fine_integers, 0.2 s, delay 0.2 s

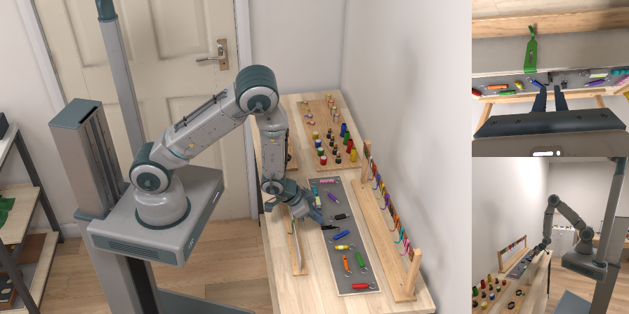R 485 199 63, 57 25 -78, -40 92 0, 15. Base. Camera 685 -926 1218, -30 73 -62, 94 32 -7
48532,19916,6294,-5046,24294,1787,1502,0,0,0

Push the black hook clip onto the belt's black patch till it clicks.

49286,20082,3578,-4903,24318,1729,1502,0,2,1
